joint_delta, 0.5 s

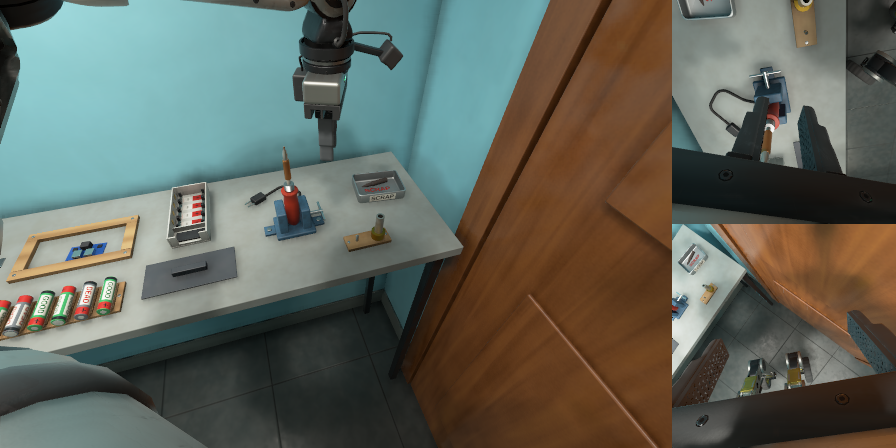R joints 11 140 56 103 -38 98 -129, 253 -191 554, 50 0 -87, 0 -100 0, 110. L joints 117 39 -120 86 -68 80 148, 502 232 202, 0 0 -100, -95 -32 0, 29. Torso joints 420. Base. Head 25 46. Camera 113 34 474, 63 30 -72, 43 -90 0

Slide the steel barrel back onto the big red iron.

L380366501428472403568500 B500500500
